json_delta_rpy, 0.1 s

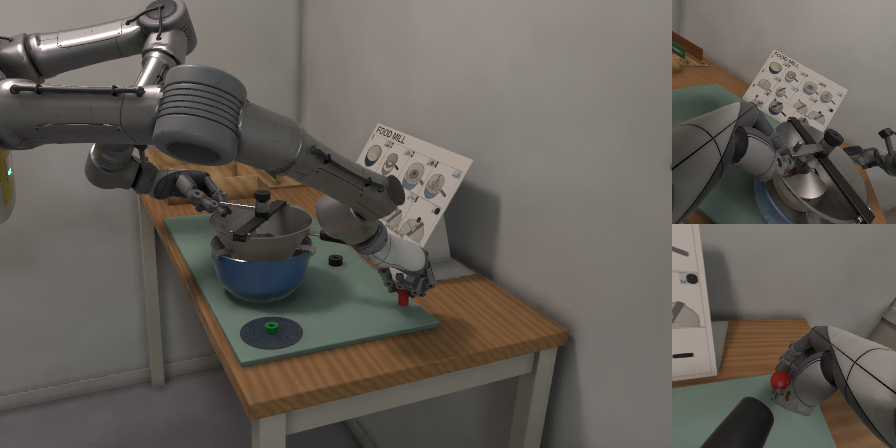R 781 -346 61, 22 38 -90, 86 -51 0, 22, tips 16 33 134, 26 72 135, 7 70 135, -11 43 66. L 501 -111 168, 55 -67 -50, -78 -63 0, 0, tips 18 -45 134, 18 -55 135, 7 -47 74, -11 -44 65. Base. Camera 220 -1248 560, 40 85 -34, 91 -41 4

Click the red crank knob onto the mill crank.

{"right": {"position": {"x": 0.0, "y": 0.0, "z": 21.3}, "rotation": {"roll": 0.0, "pitch": 0.0, "yaw": 1.5}, "grip": 0.07, "thumb": {"thumb_x": 0.1, "thumb_y": 0.9, "thumb_z": 0.0}, "index": {"index_x": -0.3, "index_y": -1.5, "index_z": -0.3}, "ring": {"ring_x": 0.0, "ring_y": 0.5, "ring_z": -1.9}}, "left": {"ring": {"ring_x": 0.0, "ring_y": -0.1, "ring_z": -0.9}}}
